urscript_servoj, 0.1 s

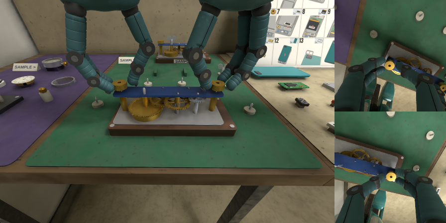R joints 95 50 -66 121 -93 94 -19, 392 -77 79, -1 0 -100, 32 -95 0, 21, tips 0 -19 145, 12 19 147, -12 19 147. L joints 124 53 -101 120 -81 66 20, 395 76 78, -1 0 -100, 37 -93 0, 22, tips 0 20 146, 12 -18 147, -12 -18 146. Torso joints 423. Base. Head 0 37. Camera 189 0 168, 80 0 -60, 0 -100 0
servoj([1.6503, 0.8814, -1.1471, 2.1047, -1.6315, 1.6388, -0.3313]) # right
rq_move(212) # right
set_thumb([0.000, -0.019, 0.145]) # right
set_index([0.012, 0.019, 0.147]) # right
set_middle([-0.012, 0.019, 0.147]) # right
servoj([2.1693, 0.9305, -1.7705, 2.0946, -1.4065, 1.1449, 0.3471]) # left
rq_move(211) # left
set_thumb([0.000, 0.020, 0.146]) # left
set_index([0.012, -0.018, 0.147]) # left
set_middle([-0.012, -0.018, 0.146]) # left
set_torso([0.423])
set_base([0.000, 0.000, 0.0000])
set_head([0.0017, 0.6448])

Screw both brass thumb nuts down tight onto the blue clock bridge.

servoj([1.6629, 0.8943, -1.1443, 2.1147, -1.6215, 1.6337, -0.8180]) # right
rq_move(213) # right
servoj([2.2108, 0.9360, -1.8052, 2.1046, -1.3919, 1.1165, 0.8414]) # left
set_torso([0.420])
